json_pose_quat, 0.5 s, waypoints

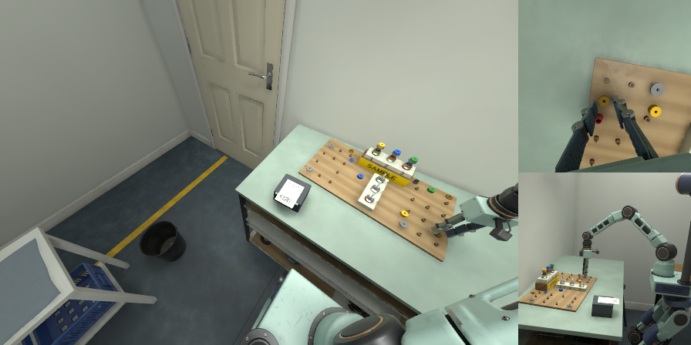R 567 -221 50, 0 1 -100, -35 94 1, 35. Base. Camera -20 181 672, 50 38 -78, 61 -80 0
{"arm": {"position": [0.567, -0.221, 0.050], "rotation": [0.003, -0.180, 0.984, 0.004], "gripper": 0.035}, "base": [0.000, 0.000, 0.000]}

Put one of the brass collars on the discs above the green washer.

{"arm": {"position": [0.568, -0.221, 0.035]}}
